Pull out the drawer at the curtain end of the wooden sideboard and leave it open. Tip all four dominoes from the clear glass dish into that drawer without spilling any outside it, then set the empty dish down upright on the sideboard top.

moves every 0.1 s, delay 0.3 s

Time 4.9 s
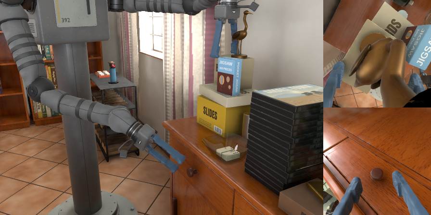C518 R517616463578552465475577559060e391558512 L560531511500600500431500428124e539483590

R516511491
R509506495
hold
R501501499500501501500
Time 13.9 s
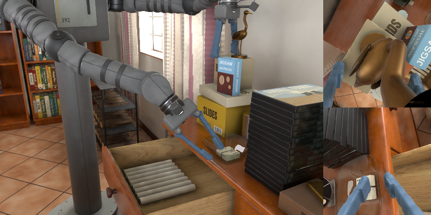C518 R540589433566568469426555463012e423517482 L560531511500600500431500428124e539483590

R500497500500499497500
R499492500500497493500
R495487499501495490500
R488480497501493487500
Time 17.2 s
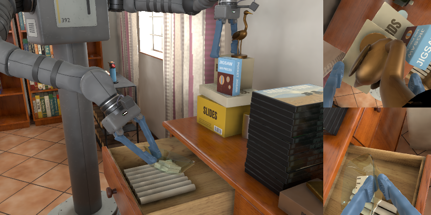C518 R498589422557579477439522424004e385512454 L560531511500600500431500428124e539483590

R512510490485490512500
R511510492484490511500
R510509493484491510500
R509508495483491510500
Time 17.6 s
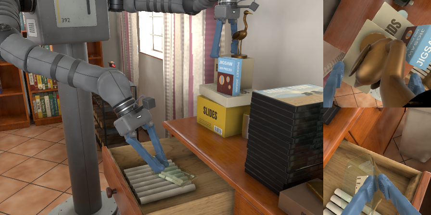C518 R503593417548583470449498414004e397511458 L560531511500600500431500428124e539483590

R509504497482492509500
R508501499482491509500
R507499501481492508500
R506498503481492507500
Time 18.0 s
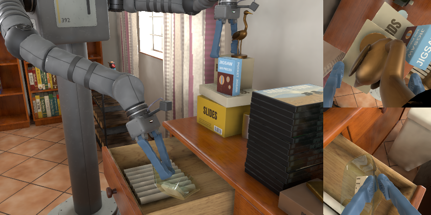C518 R506596415541581458461474412004e406512464 L560531511500600500431500428124e539483590

R504497505481493507500
R504495506480493506500
R503495506480494505500
R503495506479494504500
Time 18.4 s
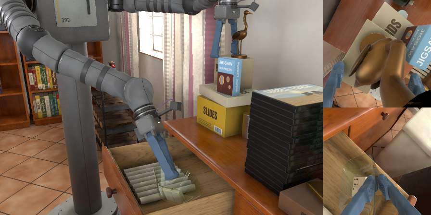C518 R509596415537572442475448418004e410513467 L560531511500600500431500428124e539483590

R503495506479494503500
R503494506479494502500
R501495506479495502500
R501496507479496501500
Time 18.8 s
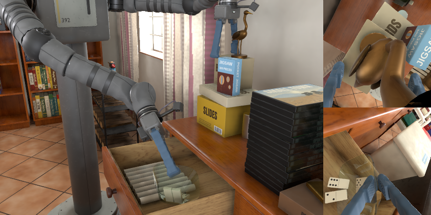C518 R510594417538558428484427433004e412516471 L560531511500600500431500428124e539483590

R502497507478499501500
R502498507478500501500
R502498507481501501500
R501498506485501501500
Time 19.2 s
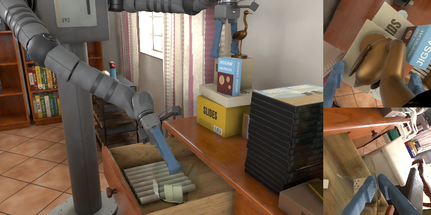C518 R510593419541541419489414450003e414521476 L560531511500600500431500428124e539483590

R500499504491501501500
R500499502
R500499500498500500500
hold
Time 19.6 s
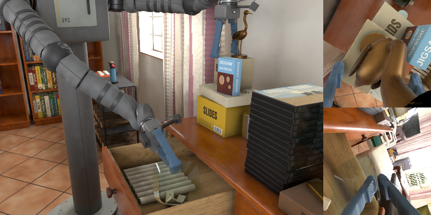C518 R511593421540523411489405471003e419527487 L560531511500600500431500428124e539483590

hold
R499495499504502500500
R499489497509503500500
R499482494515505499500
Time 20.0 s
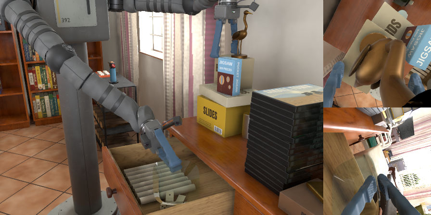C518 R511592422540521411490404473003e420528488 L560531511500600500431500428124e539483590

R499478493518506498500
R499476493520507497500
R498476493521507496500e490473470
R498478494521506496500
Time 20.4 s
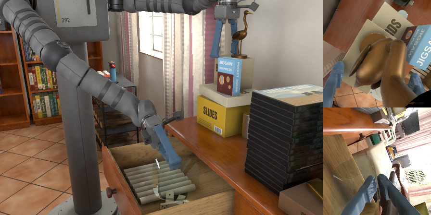C518 R511588420536534413487410459003e416522479 L560531511500600500431500428124e539483590

R497480495521506495500
R497481497521506495500
R496482497521506494500
R496484498521505493500
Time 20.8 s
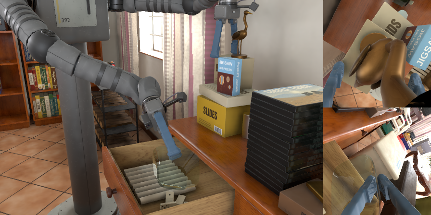C518 R510580418531554422479424439003e412513469 L560531511500600500431500428124e539483590

R495486498521506492500
R493488498520506492500
R493489499519507491500
R493490500519507490500
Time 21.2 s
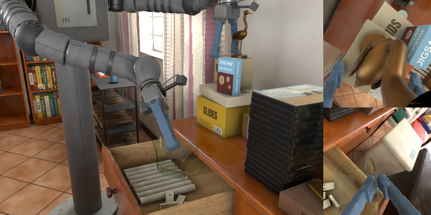C518 R508575417531568434470441425003e407508462 L560531511500600500431500428124e539483590

R493492501518508489500
R492492501518508489500
R494493502517508488500
R499494505517509488500
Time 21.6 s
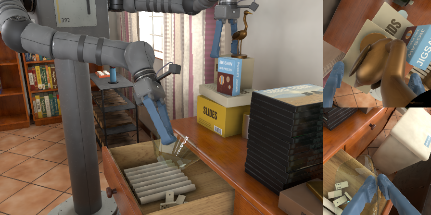C518 R506571417535580451456468416003e401506458 L560531511500600500431500428124e539483590

R505497508516510487500
R513500512515510487500
R519503514515510486500
R526505517514510485500
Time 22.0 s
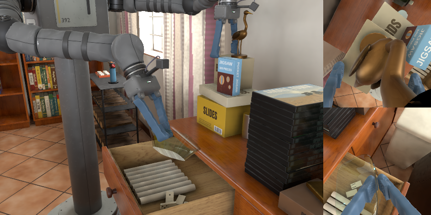C518 R505569418542583462445489417003e395506455 L560531511500600500431500428124e539483590

R531508519514510485500
R535510521513509485500
R538511520513509484500
R539511521512510483500
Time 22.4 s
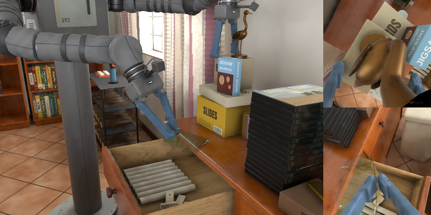C518 R513571424553580472435518426003e397510458 L560531511500600500431500428124e539483590

R538512521511511483500
R536515520511511483500
R532518519510511484500
R526520516509510485500
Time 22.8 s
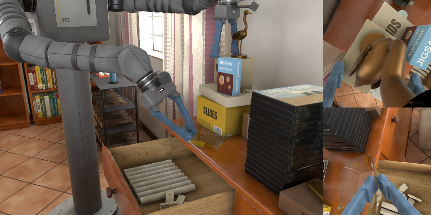C518 R525575430563574476432539438004e404516465 L560531511500600500431500428124e539483590

R519520513507508486500
R513519509505506490500
R508518506503504494500
R505515504501505501500
